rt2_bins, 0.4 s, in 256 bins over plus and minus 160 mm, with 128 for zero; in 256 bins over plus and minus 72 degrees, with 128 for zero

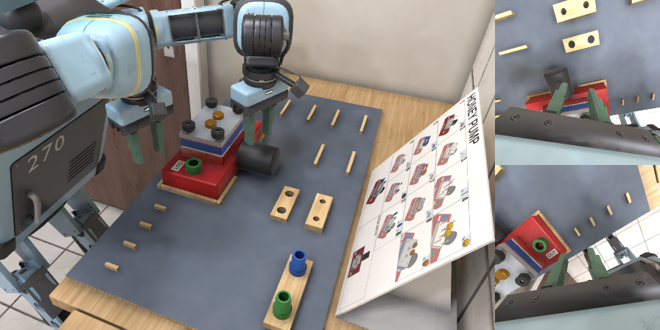R 266 44 155, 0 0 -100, -35 -94 0, 38. L 444 181 159, -1 0 -100, -44 -90 0, 39. Base. Camera 678 -472 626, -29 73 -62, 93 38 1

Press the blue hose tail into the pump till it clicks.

0 128 128 128 128 128 128 167 172 73 115 128 128 135 165 128 128 128
